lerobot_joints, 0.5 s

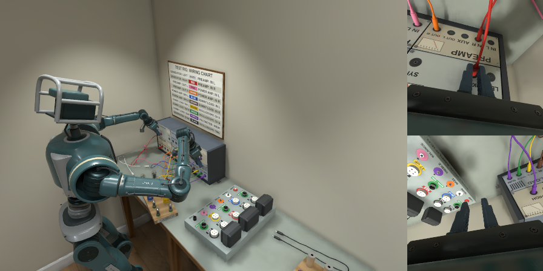R joints 73 26 -60 95 55 -102 58, 552 -120 1062, 37 -3 -93, 5 100 -1, 25. L joints 60 67 -60 73 72 -61 14, 574 525 975, 49 7 -87, -15 99 0, 10. Torso joints 446. Base. Camera 7 -1090 1779, 46 77 -44, 85 -52 -2
{"right_j1.pos": 72.7, "right_j2.pos": 26.3, "right_j3.pos": -60.4, "right_j4.pos": 94.6, "right_j5.pos": 55.0, "right_j6.pos": -101.9, "right_j7.pos": 58.3, "right_grip.pos": 22, "left_j1.pos": 60.4, "left_j2.pos": 67.1, "left_j3.pos": -59.7, "left_j4.pos": 73.3, "left_j5.pos": 71.9, "left_j6.pos": -60.6, "left_j7.pos": 13.7, "left_grip.pos": 10, "t1.pos": 446.2, "forward.pos": 0.0, "left.pos": 0.0, "turn_left.pos": 0.0}

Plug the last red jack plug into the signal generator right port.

{"right_j1.pos": 72.7, "right_j2.pos": 26.0, "right_j3.pos": -60.5, "right_j4.pos": 93.7, "right_j5.pos": 55.0, "right_j6.pos": -101.7, "right_j7.pos": 57.9, "right_grip.pos": 22, "left_j1.pos": 60.8, "left_j2.pos": 65.0, "left_j3.pos": -59.5, "left_j4.pos": 70.3, "left_j5.pos": 71.4, "left_j6.pos": -59.3, "left_j7.pos": 12.4, "left_grip.pos": 0, "t1.pos": 446.2, "forward.pos": -0.1, "left.pos": 0.0, "turn_left.pos": 0.0}
